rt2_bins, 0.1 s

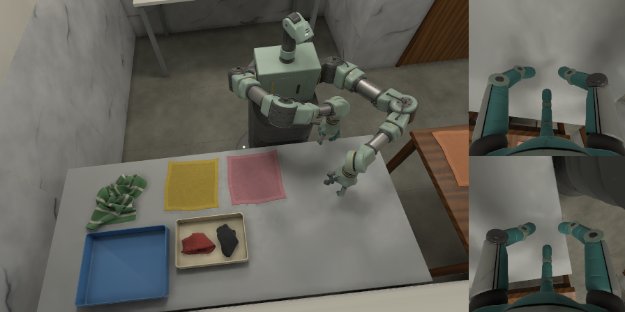R 286 169 884, 0 0 -100, -71 71 0, 44, tips 0 -30 147, 26 15 147, -26 15 146. L 535 172 882, -1 1 -100, -71 -71 0, 44, tips 0 30 147, 26 -15 146, -26 -15 146. Base. Camera 956 -269 2029, -48 0 -88, 9 99 -5

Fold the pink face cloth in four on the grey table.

0 128 129 128 128 128 128 177 128 128 128 128 128 128 128 128 128 128 129 128 128 128 128 176 128 128 128 128 128 128 128 128 128 128 123 128
